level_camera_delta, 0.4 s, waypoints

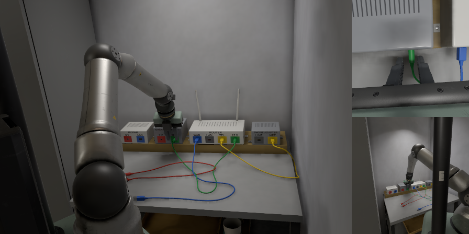R -67 536 1262, 7 94 34, 98 0 -21, 25. Base. Camera 621, -3 34 94, 100 10 0

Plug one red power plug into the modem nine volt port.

R464485466500456500500 B500500500
